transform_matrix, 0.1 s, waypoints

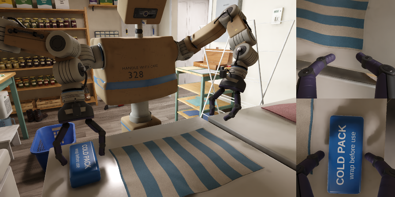R 413 -384 34, 37 -5 -93, -12 -99 0, 81, tips 0 -51 146, 0 47 147. L 472 85 69, 6 -54 -84, -100 -10 0, 41, tips 0 29 146, 0 -29 147. Base. Camera 889 -436 332, -83 46 -30, 49 87 -3
right matrix: 0.922 -0.120 0.368 0.413 -0.110 -0.993 -0.046 -0.384 0.371 0.002 -0.929 0.034; gripper: 0.081; thumb: 0.000 -0.051 0.146; index: 0.000 0.047 0.147
left matrix: 0.078 -0.995 0.056 0.472 -0.834 -0.096 -0.543 0.085 0.546 -0.005 -0.838 0.069; gripper: 0.041; thumb: 0.000 0.029 0.146; index: 0.000 -0.029 0.147
base: 0.000 0.000 0.000

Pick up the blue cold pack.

right matrix: 0.920 -0.133 0.370 0.414 -0.125 -0.991 -0.047 -0.385 0.373 -0.003 -0.928 0.031; gripper: 0.060; thumb: 0.000 -0.042 0.146; index: 0.000 0.033 0.147
left matrix: 0.082 -0.995 0.050 0.472 -0.833 -0.096 -0.544 0.085 0.547 0.003 -0.837 0.069; thumb: 0.000 0.029 0.147
